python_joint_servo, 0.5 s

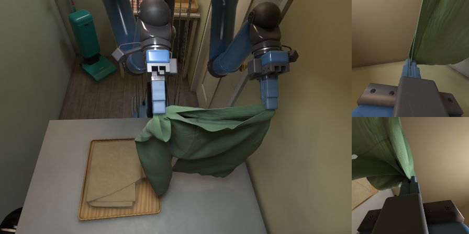R joints -22 32 124 -19 -100 -82, 628 -70 571, 85 1 -53, 53 1 85, 5. L joints -1 30 130 -1 -102 -89, 629 210 572, 85 0 -53, -53 -1 -85, 3. Torso joints 815. Base. Camera 898 -102 937, -55 15 -82, 12 99 10
right.servo_j([-0.384, 0.566, 2.165, -0.323, -1.739, -1.425])
right.gripper.move(0.005)
left.servo_j([-0.015, 0.530, 2.261, -0.011, -1.777, -1.559])
left.gripper.move(0.003)
torso.move(0.815)
base.move(0.000, 0.000, 0.000)

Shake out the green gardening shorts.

right.servo_j([-0.383, 0.566, 2.165, -0.324, -1.740, -1.424])
right.gripper.move(0.000)
left.servo_j([-0.016, 0.529, 2.261, -0.015, -1.778, -1.561])
left.gripper.move(0.001)
